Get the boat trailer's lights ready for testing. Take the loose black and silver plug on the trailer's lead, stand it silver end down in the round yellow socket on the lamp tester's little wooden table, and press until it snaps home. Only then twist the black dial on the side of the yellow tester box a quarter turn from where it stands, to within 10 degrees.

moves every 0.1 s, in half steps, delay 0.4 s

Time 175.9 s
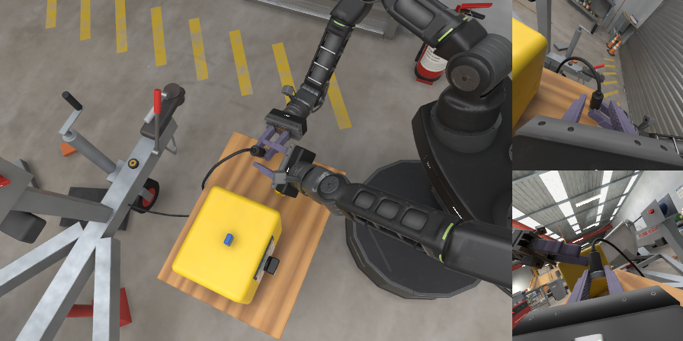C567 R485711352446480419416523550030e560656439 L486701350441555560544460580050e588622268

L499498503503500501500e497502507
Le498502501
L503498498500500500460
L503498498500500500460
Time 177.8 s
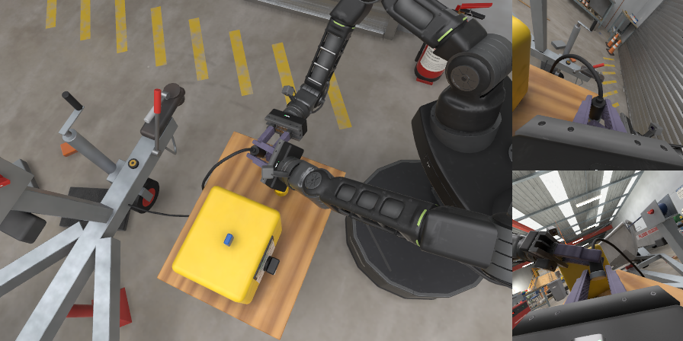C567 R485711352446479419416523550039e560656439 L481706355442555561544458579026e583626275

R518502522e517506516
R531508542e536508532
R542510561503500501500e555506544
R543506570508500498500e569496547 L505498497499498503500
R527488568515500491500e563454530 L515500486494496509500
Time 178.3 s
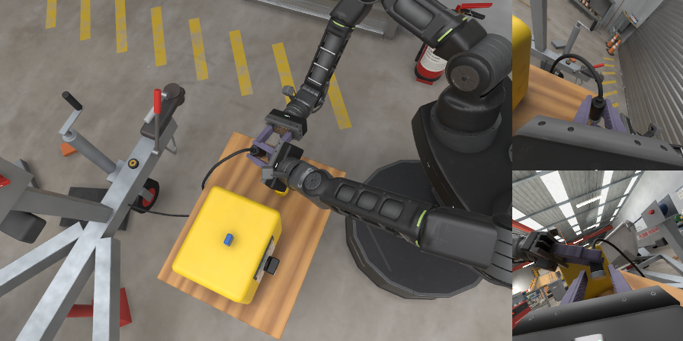C567 R485711352446479419416523550046e560656439 L481706355442554561544458579026e583626275

R510470558522502486500 L525502473488496515500
R499460548528504485500 L531502460485494521500e509554400
R492458545527504483500 L536500455483492527500e512564401
R491458543527504483500 L536494455483492529500e517558417
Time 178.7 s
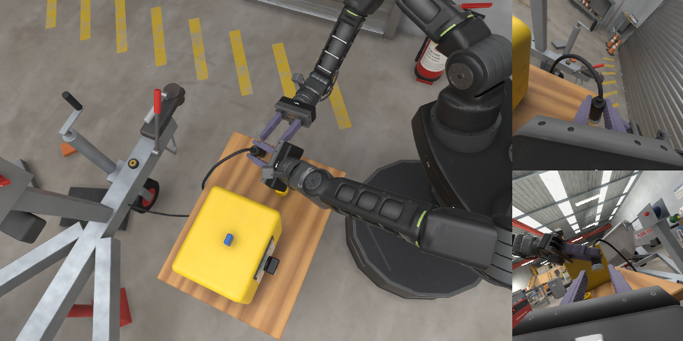C567 R493713365445482418417522551046e571656448 L481706355442554560544459580026e583627274

R492458545527504483500 L537498456482492528500e518548437
R492458545527504483500 L534510460482492525500
R492458545528504485500 L528520469486492523500
R491460543528504485500 L515534482490494518500
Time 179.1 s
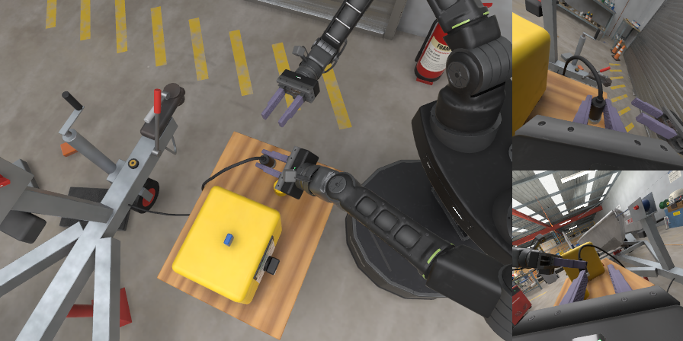C567 R493706377442505419421521558046e580633445 L487707347431552551545475586026e586636255

R494462539524502485500 L507538493493496511500
R497468533519502488500 L503528498
R499476524515502491500 L502512499499500503500
R499488510
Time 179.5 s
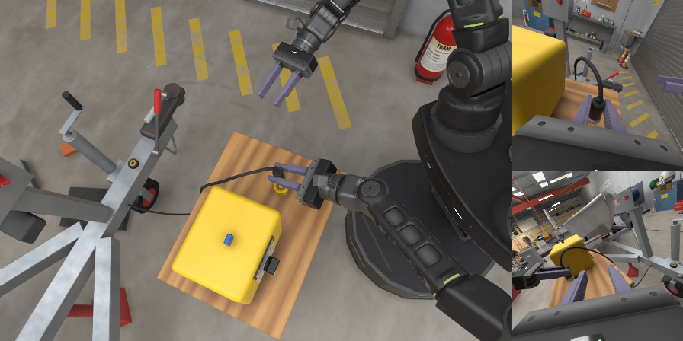C567 R491697387442530424426518564046e586613432 L494709338420544541543495590026e589646244

R501496502 L503498498
hold
hold
hold
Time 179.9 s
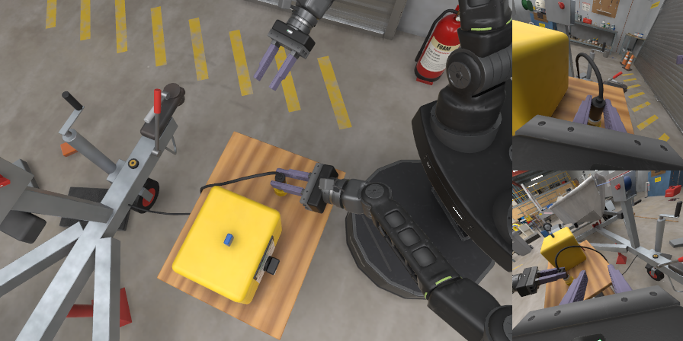C567 R489690395444547432428514568046e590604422 L495716338417541538542500591026e587652244

hold
R503498498
hold
R503498498
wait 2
L503506498
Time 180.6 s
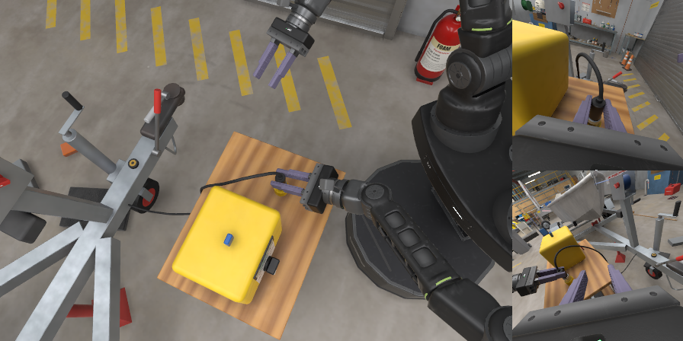C567 R489690395444547432428514568046e590604422 L495716338417541538542500591026e587652243

L504512500
L502512499
L502508499
L503506498
L503506498
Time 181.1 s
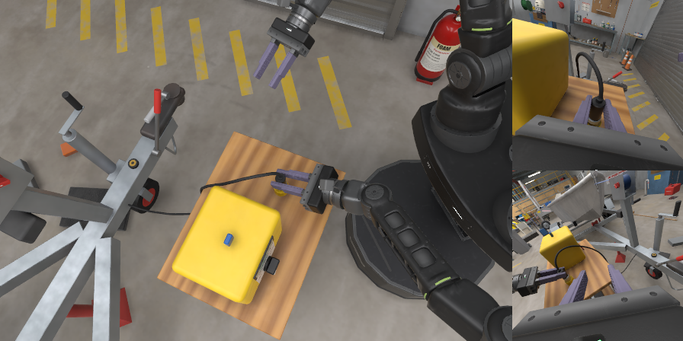C567 R489690395444547432428514568046e590604422 L495717338417541538542500591026e587653243

L502508499e499514498
L502512499e497516502
Le497512502
hold
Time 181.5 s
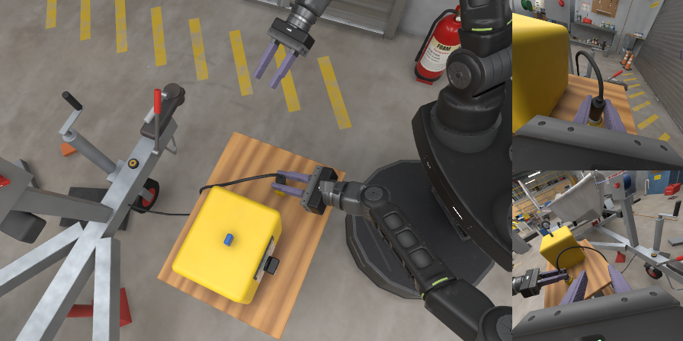C567 R489690395444547432428514568046e590604422 L495719338417541538542500591026e587655243

hold
hold
L503506498
L503498498
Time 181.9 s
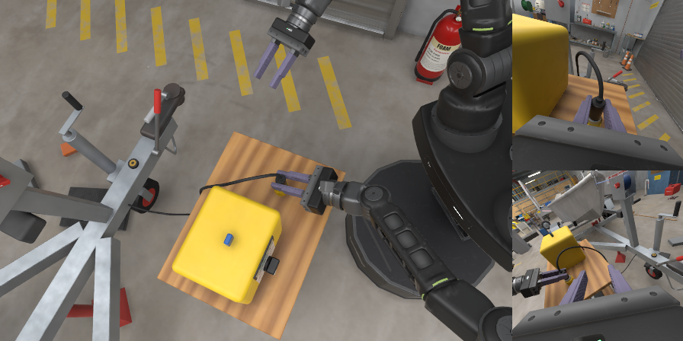C567 R489690395444547432428514568046e590604422 L495719338417540538542500591026e587656243

L503496498
L503494498
hold
L503496498
hold
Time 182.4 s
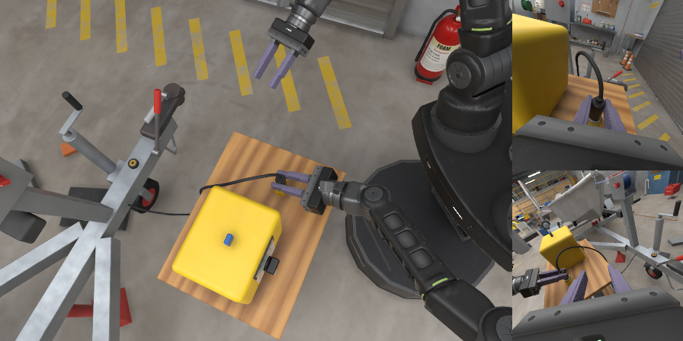C567 R489690395444547432428514568046e590604422 L495719338417541538542500591026e587656243

hold
L503498498
L503500498500500500524
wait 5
L506496499
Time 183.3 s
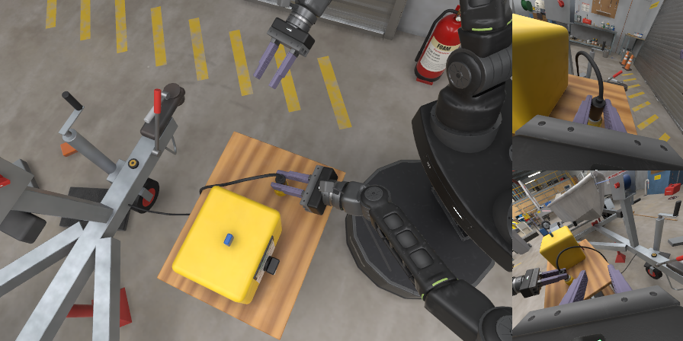C567 R489690395444547432428514568046e590604422 L495719338417541538542500591027e587656243

L526486489
L547476478e529480471
L565468465502498499500e546474456
L572466456508498498500
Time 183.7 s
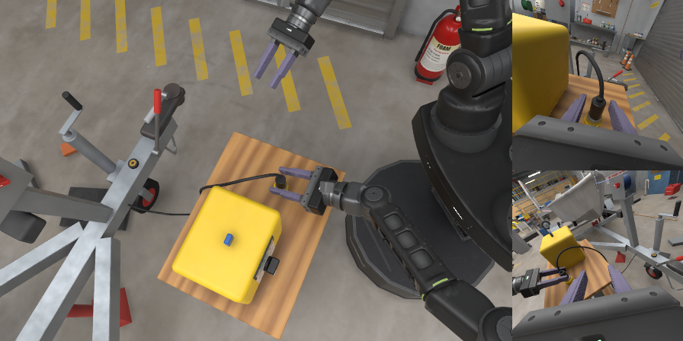C567 R489690395444547432428514568046e590604422 L495719338417541538542500591050e587656243

L552476451517496494500
L528490450528492492500
L514498449533490489500
L509500450533490489500
